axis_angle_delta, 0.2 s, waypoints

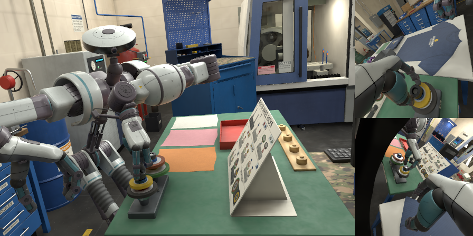R 582 -656 224, 0 -1 -100, 32 95 -1, 58, tips 21 18 154, 30 97 155, 6 97 155. L 574 -356 146, -1 0 -100, -92 40 0, 9, tips 2 -35 154, 42 -74 155, 9 -56 87. Base. Camera 1184 -946 546, -57 77 -28, 82 57 -11

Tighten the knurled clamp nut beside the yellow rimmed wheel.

right position: 0.0 0.0 0.0; gripper: 5.9; thumb: 0.0 0.0 0.0; index: 0.0 0.0 0.0; middle: 0.0 0.0 0.0
left position: 0.1 0.1 -0.1; rotation: -0.44 0.12 0.89 0.1; gripper: 1.4; thumb: 0.0 0.4 -0.1; index: 0.1 -0.4 -0.1; middle: 0.0 0.0 -0.1
base: 0.0 0.0 0.0
